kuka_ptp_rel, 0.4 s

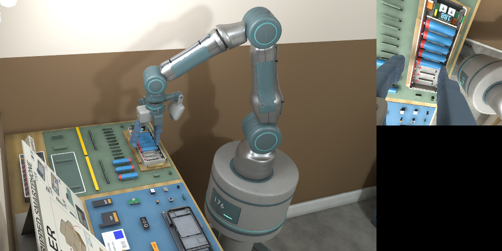R joints 36 8 121 -2 56 -104, 341 -234 57, -8 3 -100, -93 37 9, 71. Torso joints 36. Base. Camera 1198 658 958, -63 -55 -55, -71 69 13

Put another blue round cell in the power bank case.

PTP_REL {A1 -4.16, A2 7.43, A3 -12.03, A4 0.26, A5 5.55, A6 3.96}
